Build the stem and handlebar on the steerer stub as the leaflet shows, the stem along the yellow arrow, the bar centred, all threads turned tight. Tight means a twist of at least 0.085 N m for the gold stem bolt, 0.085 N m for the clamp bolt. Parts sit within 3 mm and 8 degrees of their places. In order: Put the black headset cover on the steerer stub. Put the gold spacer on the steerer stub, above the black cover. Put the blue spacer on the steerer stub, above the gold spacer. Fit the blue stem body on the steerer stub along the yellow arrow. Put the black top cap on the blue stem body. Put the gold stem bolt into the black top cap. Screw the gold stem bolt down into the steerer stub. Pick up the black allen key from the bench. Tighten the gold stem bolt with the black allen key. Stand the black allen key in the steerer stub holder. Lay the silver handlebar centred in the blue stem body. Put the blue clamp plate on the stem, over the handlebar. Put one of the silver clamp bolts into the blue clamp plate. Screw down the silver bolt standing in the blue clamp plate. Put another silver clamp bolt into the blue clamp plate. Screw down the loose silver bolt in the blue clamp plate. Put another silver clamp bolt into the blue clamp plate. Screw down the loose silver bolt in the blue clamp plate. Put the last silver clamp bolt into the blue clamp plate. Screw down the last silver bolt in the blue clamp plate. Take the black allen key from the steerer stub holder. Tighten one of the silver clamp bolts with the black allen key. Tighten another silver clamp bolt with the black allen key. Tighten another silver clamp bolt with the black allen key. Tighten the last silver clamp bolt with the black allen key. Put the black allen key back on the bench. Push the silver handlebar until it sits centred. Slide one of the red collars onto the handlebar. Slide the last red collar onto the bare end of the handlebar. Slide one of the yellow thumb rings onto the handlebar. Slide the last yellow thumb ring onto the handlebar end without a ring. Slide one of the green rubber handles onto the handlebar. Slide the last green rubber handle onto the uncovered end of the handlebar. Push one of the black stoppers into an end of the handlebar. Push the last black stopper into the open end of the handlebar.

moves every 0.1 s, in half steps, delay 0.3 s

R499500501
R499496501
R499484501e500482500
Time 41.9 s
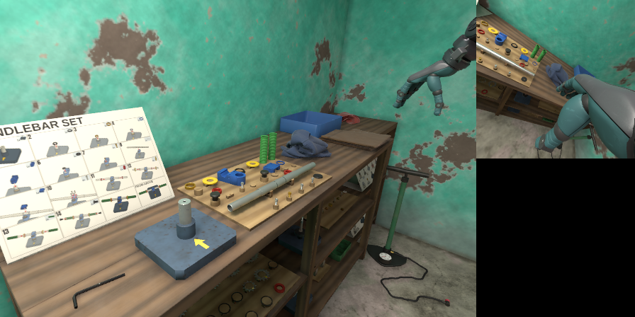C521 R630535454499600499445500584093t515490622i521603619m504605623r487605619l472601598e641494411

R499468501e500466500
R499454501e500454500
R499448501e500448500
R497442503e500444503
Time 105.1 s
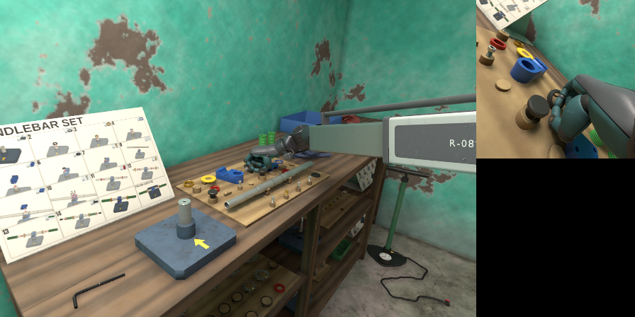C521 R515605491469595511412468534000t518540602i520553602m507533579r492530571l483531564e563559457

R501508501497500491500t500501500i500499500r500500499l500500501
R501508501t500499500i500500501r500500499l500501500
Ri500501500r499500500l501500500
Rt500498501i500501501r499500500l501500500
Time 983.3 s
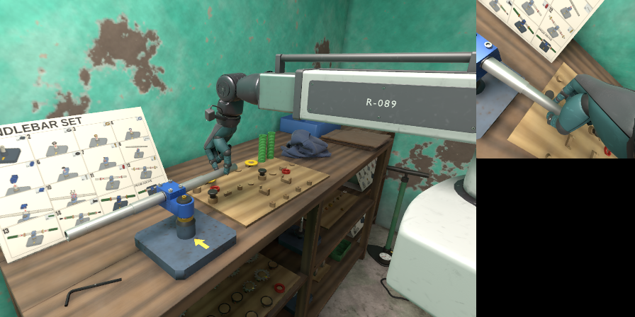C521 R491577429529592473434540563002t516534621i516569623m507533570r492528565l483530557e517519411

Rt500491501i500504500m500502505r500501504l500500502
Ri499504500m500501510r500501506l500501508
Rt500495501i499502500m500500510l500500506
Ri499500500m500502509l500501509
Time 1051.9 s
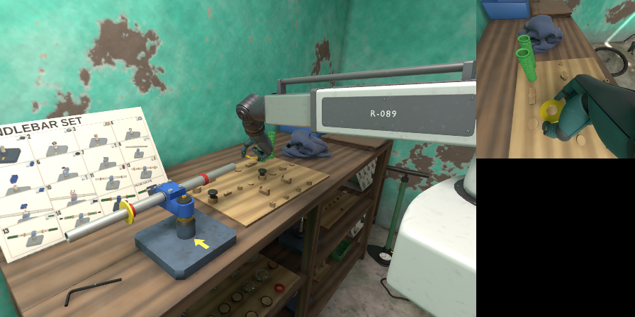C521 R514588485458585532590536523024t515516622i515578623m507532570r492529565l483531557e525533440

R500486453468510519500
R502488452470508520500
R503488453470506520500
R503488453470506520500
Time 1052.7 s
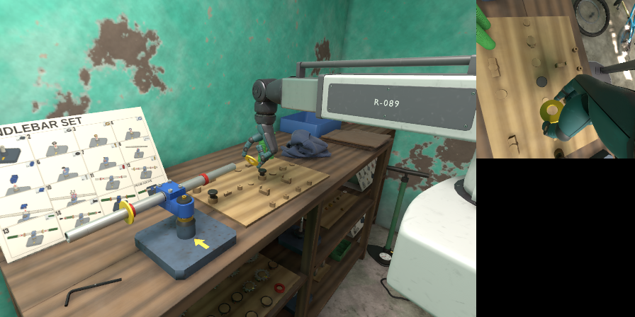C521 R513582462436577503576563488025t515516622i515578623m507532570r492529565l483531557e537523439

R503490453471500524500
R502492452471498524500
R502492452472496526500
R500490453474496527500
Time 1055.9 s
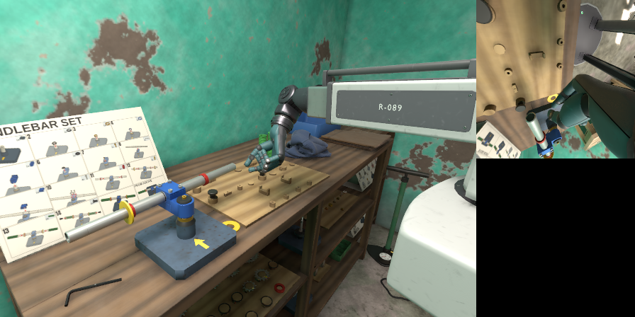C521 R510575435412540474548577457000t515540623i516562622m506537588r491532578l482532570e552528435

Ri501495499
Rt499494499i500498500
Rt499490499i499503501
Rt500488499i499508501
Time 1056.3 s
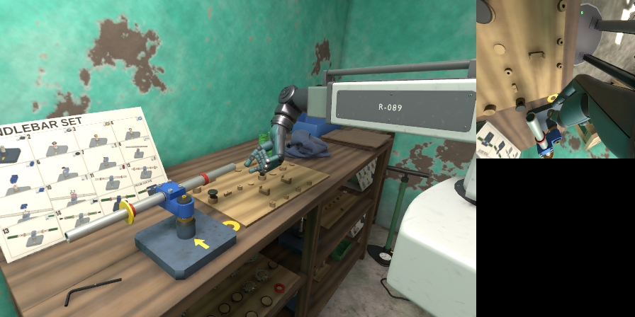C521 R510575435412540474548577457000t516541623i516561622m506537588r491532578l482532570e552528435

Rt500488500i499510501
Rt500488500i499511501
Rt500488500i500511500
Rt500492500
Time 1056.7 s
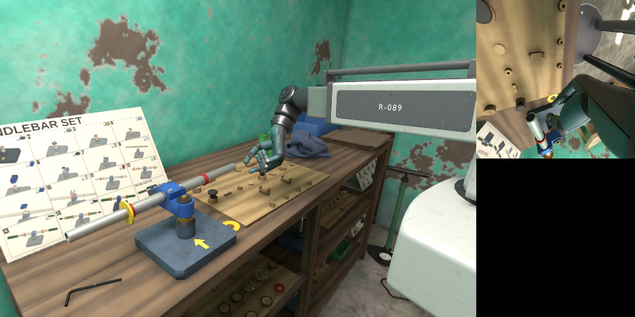C521 R510575435412540474548577457008t515529622i515567623m506536587r491532578l482532570e552528435

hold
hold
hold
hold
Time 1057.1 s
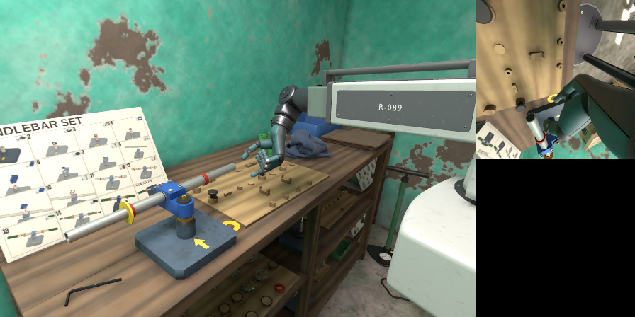C521 R510575435412540474548577457024t515518622i515577623m506536587r491532578l482532570e552528435

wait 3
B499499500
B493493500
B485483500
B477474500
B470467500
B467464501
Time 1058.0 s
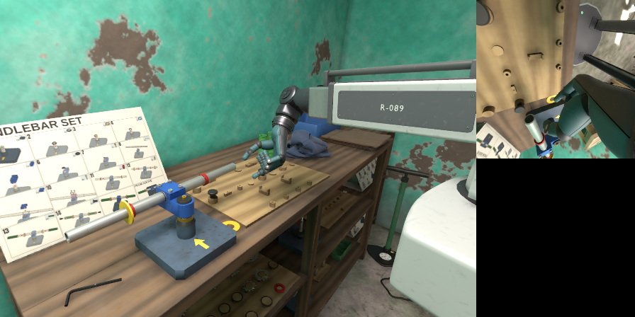C521 R514576434412541474548576457024t515518622i515577623m506536587r491532578l482532570e557528434

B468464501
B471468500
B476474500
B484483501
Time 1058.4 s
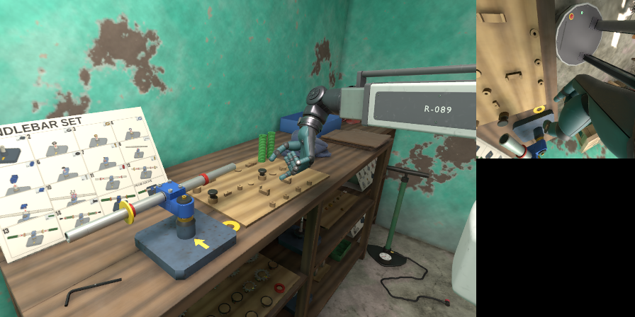C521 R535575431412540474548577457024t515518622i515577623m506536587r491532578l482532570e577528431

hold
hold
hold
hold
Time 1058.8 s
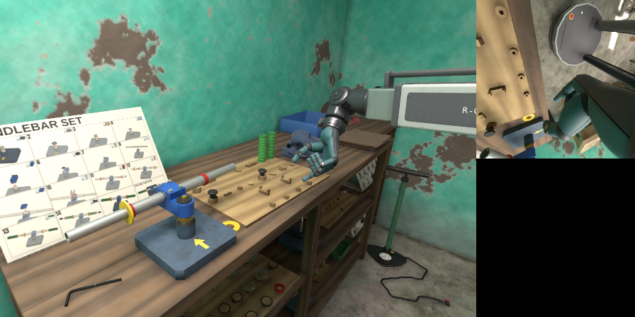C521 R545575429412540474548577457024t515518622i515577623m506536587r491532578l482532570e587528429

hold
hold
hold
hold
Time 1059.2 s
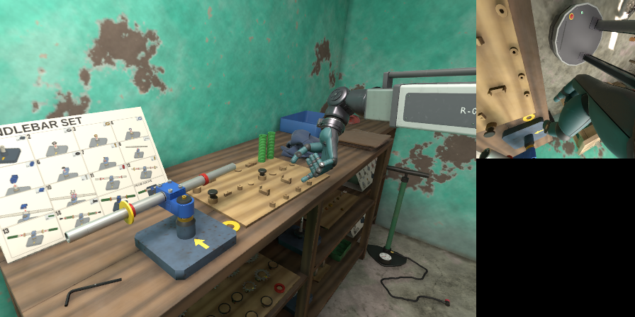C521 R545575429412540474548577457024t515518622i515577623m506536587r491532578l482532570e587528429

Rt500496501i500505500
Rt500488501i500514498
Rt500479501i500521497
Rt500477499i500521495
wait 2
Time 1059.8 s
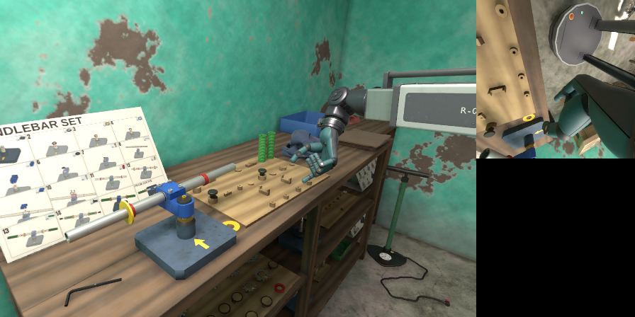C521 R545575429412540474548577457036t515511623i515586623m506536587r491532578l482532570e587528429

Rt500497499
hold
R499500501503498500500t500502500i500498501
R492504497510492502500t500505500i500495502
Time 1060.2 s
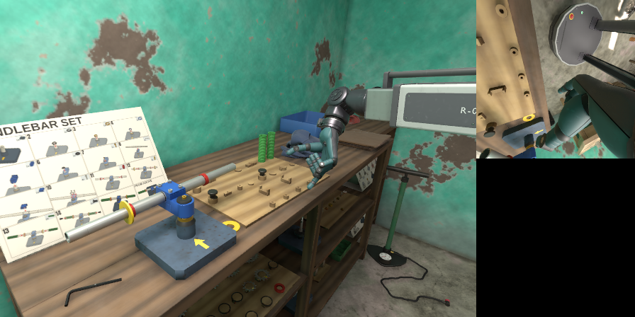C521 R545575429412540474548577457064t515491622i515603619m506536587r491532578l482532570e587528429

R485508492516484502500t500509500i500492502
R480510491521480502500t500510500i500491502
R478510491525476504500t501510498i500491500
R476510492525474504500t500511492i500492496
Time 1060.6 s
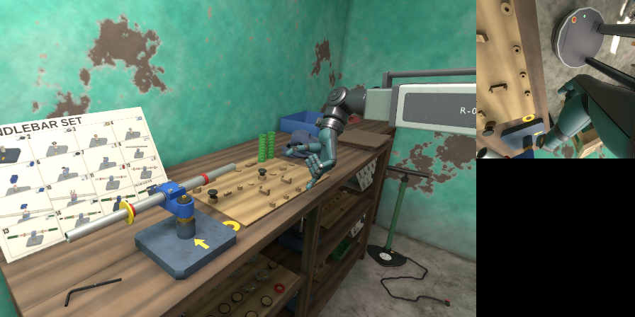C521 R543576428414541471550580466057t515496622i515599620m506536587r491532578l482532570e585528427

R475510491525474504500t500511487i500491490
R476510489525474504500t500509487i500490486
R479510489524474502500t501509491i501490488
R478510491524474502500t502509494i502490493
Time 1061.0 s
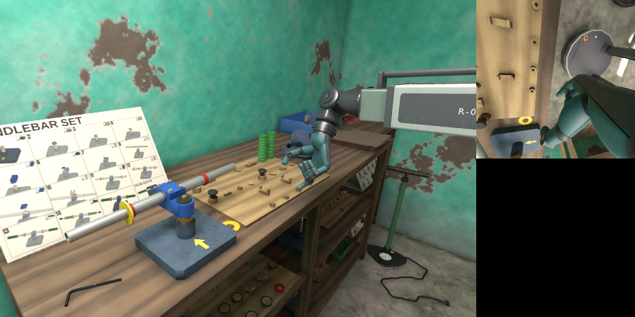C521 R538578426418545464552585488039t515508617i515588619m506536587r491532578l482532570e580528424

R478510491523474504500t502510496i502490497
R478510491521474502500t501511498i501490499
R478510491523472501500t500505499i500495500
R476508489524472502500t500503500i500495500
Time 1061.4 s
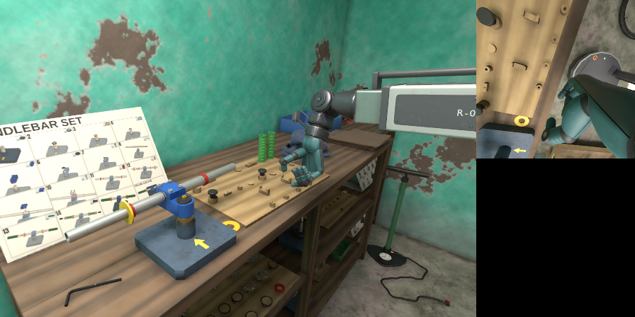C521 R533581423426551456549586518019t517521605i517574605m506536587r491532578l482532570e573528417

R479508489524472502500
R479510489523472501500
R478510491520472501500t500502500i500498500
R478508491520472501500
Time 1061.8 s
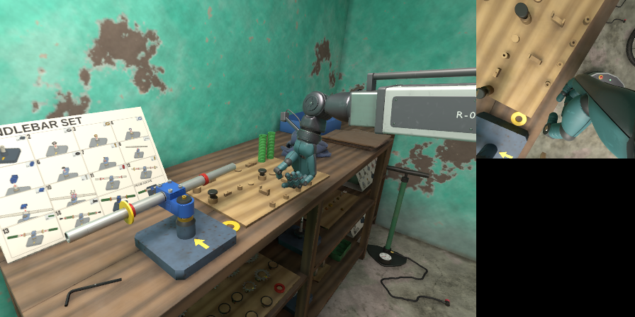C521 R528583420436559451541581543009t517527604i518567605m506536587r491532578l482532570e568528412

R479508489523472501500t500500499i500497499m500500499r500499499
R479508489523472501500t500502498i501495497m501498496r500499496l501499497
R479508489521472499500t501500500i500500499m501500500r500499500l500500501
R480508491521472499500t500501501i500502501m500501501
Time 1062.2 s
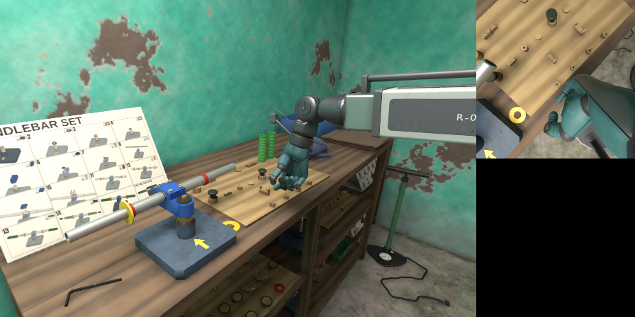C521 R524586417447567448529572563007t517529604i518565605m506536587r491532578l482532570e563529406

R479508489520470501500t500500501l500501502
R479508489520470501500
R478508491521472499500
R479508489521472499500
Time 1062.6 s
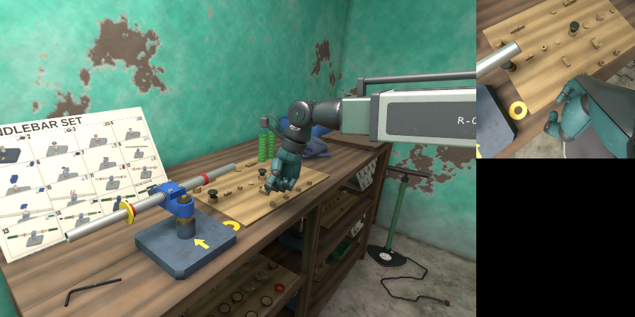C521 R519588414459576449513560579006t518530604i518565605m506536586r491531578l481532570e559530401

R479508489520470498500
R480508491520470498500
R479508489520470498500
R481508488521472499500
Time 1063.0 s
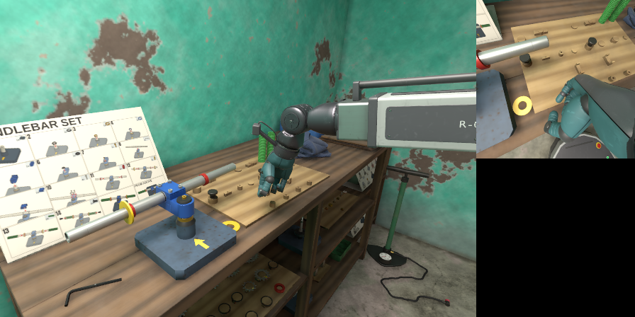C521 R515590412471584454494547588006t518530604i518566605m506537587r491531578l481532570e555532396

R481508488521472499500
R482508489520470498500
R481508488520470498500
R481508488520472498500
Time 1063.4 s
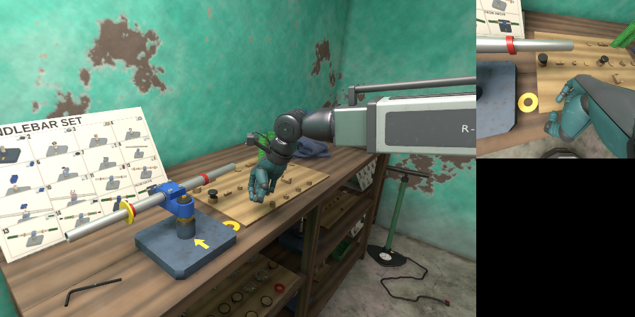C521 R511592409482591463474532591006t518530604i518566605m506537587r491531578l481532570e551534390

R481508488520472498500
R482510489520470498500
R482510489520470498500
R481510488520472498500
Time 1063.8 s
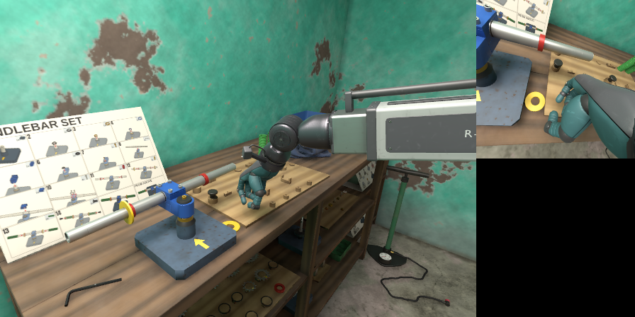C521 R507594407492596474454519587006t518530604i518566605m506537587r491531578l481532570e548536385

R482514489520472498500
R483524488520472498500
R485530490520474498500
R489534494513482499500
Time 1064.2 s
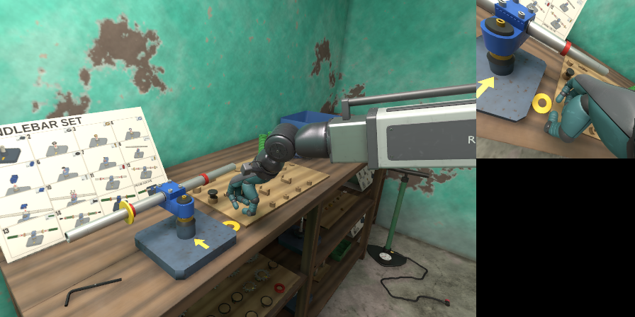C521 R503597404498599489436508576006t518530604i518566605m506537587r491531578l481532570e546539381

R494534497506490500500
R499520501
R501508501
R501500501500500500500
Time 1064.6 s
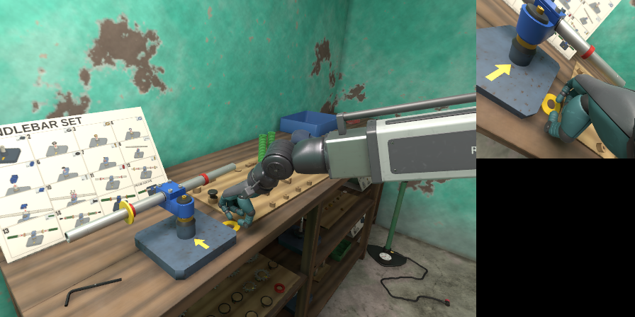C521 R500605403501600499426501567006t518530604i518566605m506537587r491531578l481532570e545546378

hold
R500500503
R500508503
R501514504
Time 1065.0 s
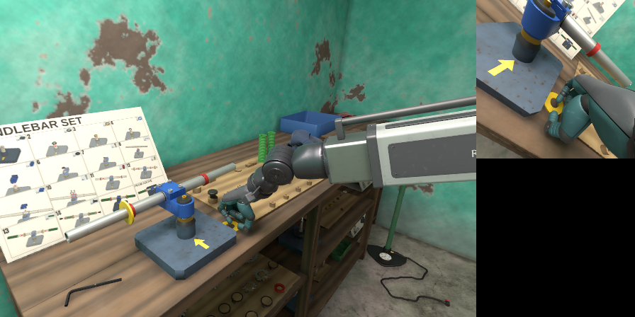C521 R500605403501600499425501566006t518530604i518566605m506537587r491531578l481532570e545547378

R503518503
R501516501
R501510501
hold
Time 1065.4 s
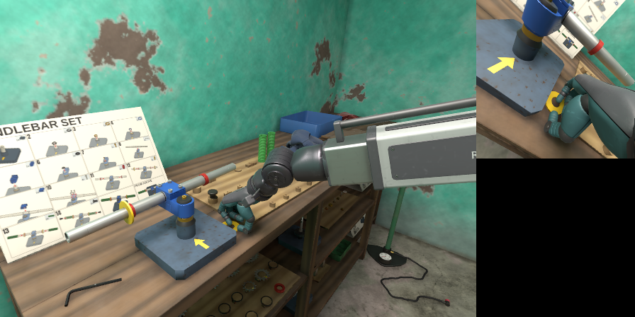C521 R500608403501600499425501566006t518530604i518566605m506537587r491531578l481532570e545549378

hold
Rt500502500i500498500
Rt500505500i500496500
hold
Ri500496500
Rt500502500i501496500
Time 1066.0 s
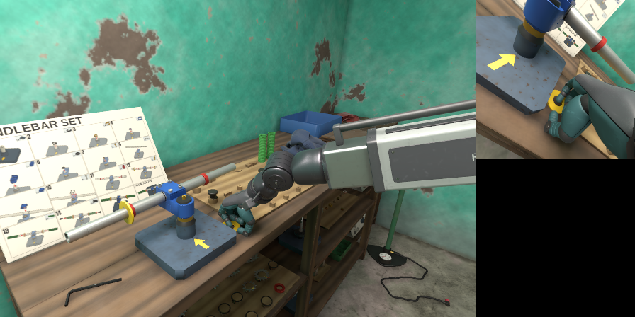C521 R500609403500600499425501567005t518531604i518565604m506537587r491531578l481532570e545550378

Ri501496500
Rt500502500i501496500
Rt500499499i500499499r500500499
Rt500502498i500497498m500498496r500499496l501499497
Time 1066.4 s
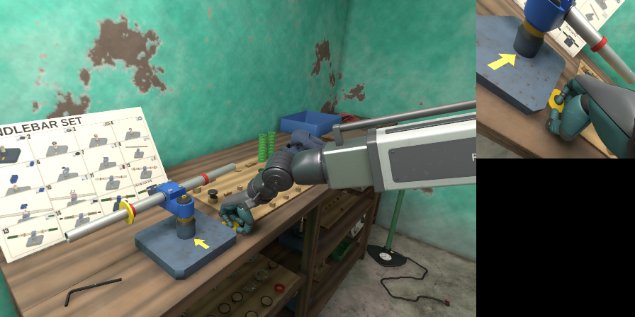C521 R500609403500600499425501567000t518535604i519560604m506537587r491531578l481532570e545550378

Ri500498498l502499496
Rt500504499i500497499m500498496r500499496
Rm500498496r500499496l502500496
Ri501496499m500498496r500499496l501499496
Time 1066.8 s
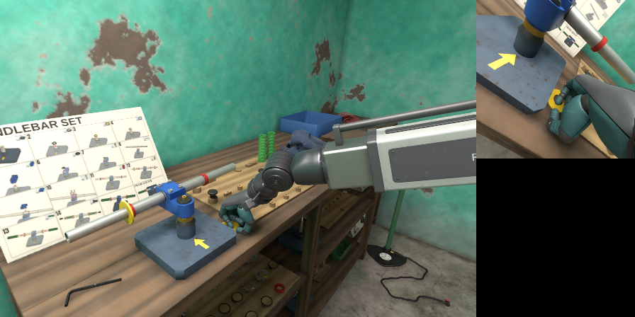C521 R500609403501600499425501567000t517535603i519559603m506536585r492531576l482532569e545550378

Ri501496498m500499496r500499496
Rm500499496r500499496l501500496
R500500503m500499496r500499496
R500496503m500499496r500499496
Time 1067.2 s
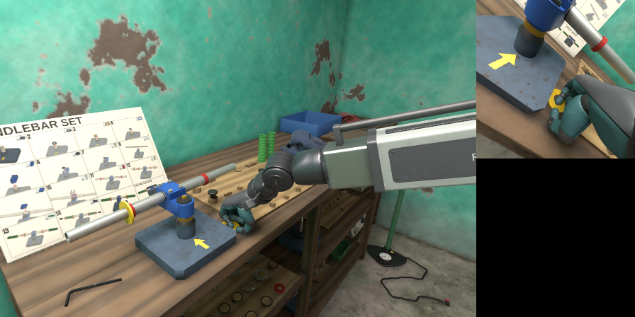C521 R500609403501600499425501566000t518536604i519559604m506533580r492529572l483531563e545550378

R500492503
R500488503t501503498m500500497r500500497l500500499
R501488501
R501488501
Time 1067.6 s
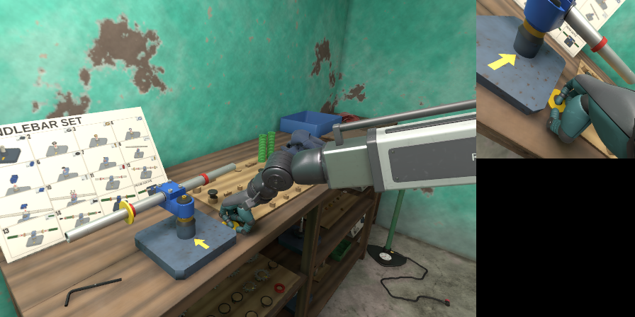C521 R500609403501600499425501566000t517536604i519559604m506532575r492528568l484531560e545549378

R500488503
hold
hold
R501498501
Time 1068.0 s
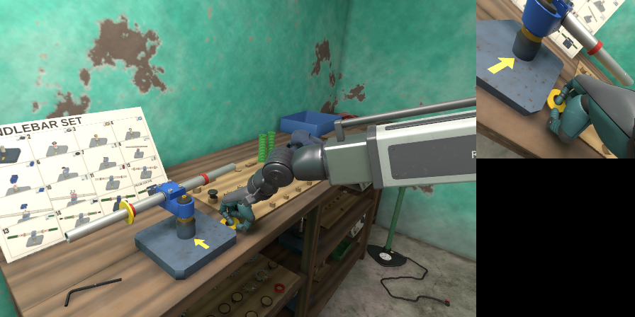C521 R500606403501600499425501566000t518536604i519559604m506532573r492528567l483531559e545547378

R501488501
R501478501
R500474503
R500474503
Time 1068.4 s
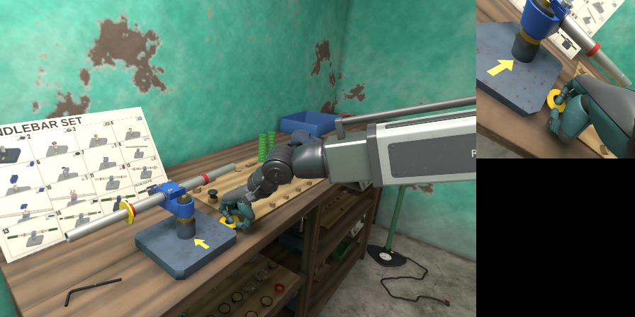C521 R500605403501600499425501566000t518536604i519559604m506532573r492528567l483531559e545546378

R500472503
R504472507
R513478520
R523484533
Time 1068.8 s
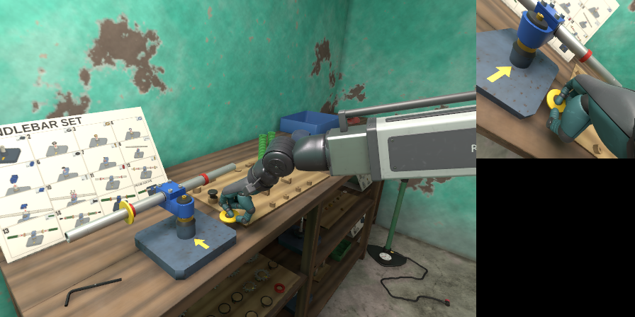C521 R500599403501600499425501566000t518536604i519559604m506532573r492528567l483531559e545541378

R530490543
R534494548
R534496548
R532498549
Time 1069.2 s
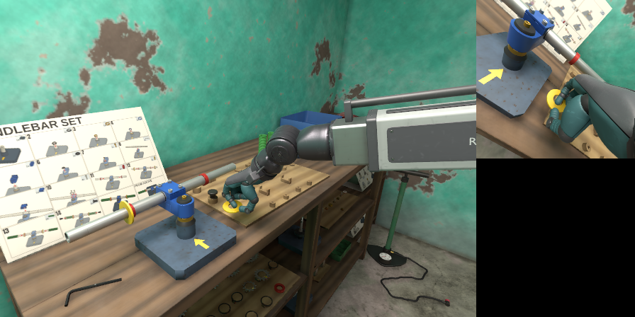C521 R504595408501600499425501566000t518536604i519559604m506532573r492528567l483531559e549538383

R532498549
R534496551
R531496551501502499500
R527498552500504500500
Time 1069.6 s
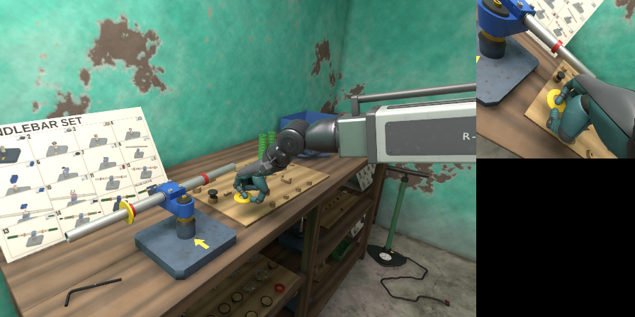C521 R511594418500600499425501566000t518536604i519559604m506532573r492528567l483531559e555537391

R521498554500506500500
R515498557500510500500
R508498558501512499500
R501498559501514499500
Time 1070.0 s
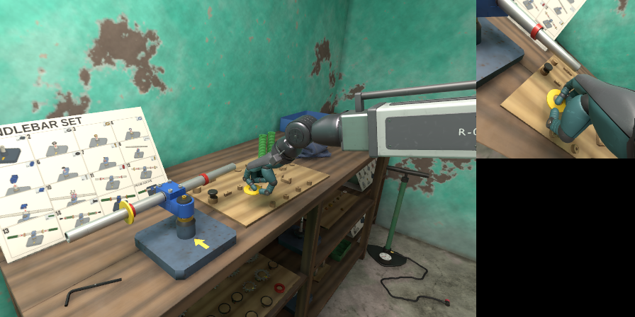C521 R517593428500600499426501567000t518536604i519559604m506532573r492528567l483531559e559537397

R498500559500516500500
R494500558500516500500
R488500558500518500500
R483500555503520500500
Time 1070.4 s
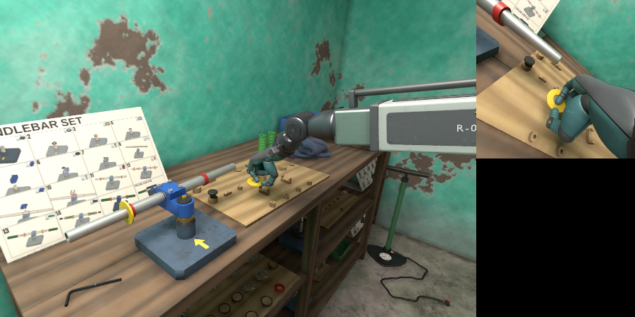C521 R518593442501600499433501574000t518536604i519559604m506532573r492528567l483531559e557537409

R473500550503520500500
R466500546500520500500
R460500540500522500500
R454500535503522500500
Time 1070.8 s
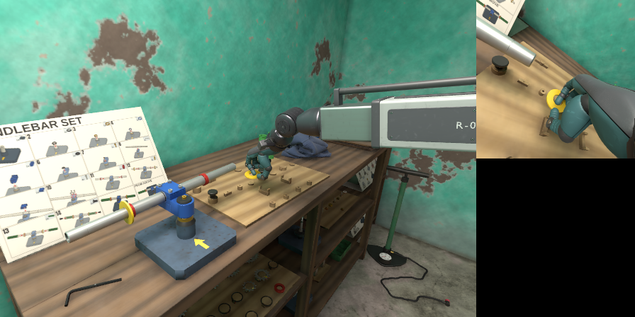C521 R515593454501600499445501583000t518536604i519559604m506532573r492528567l483531559e550537417

R450500528503522500500
R447500522500522500500
R447500517500520500500
R446502510500520500500
